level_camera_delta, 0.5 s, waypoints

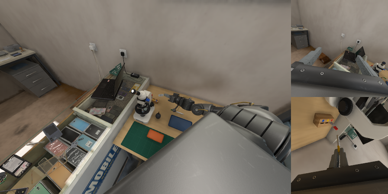R 176 612 576, -61 30 73, -76 -49 -43, 5. L -597 197 69, -12 16 98, 99 1 12, 110. Base. Head -33 48. Camera 798, 0 74 67, 100 0 0

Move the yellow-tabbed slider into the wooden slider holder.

R492510569492458446495 L500500500
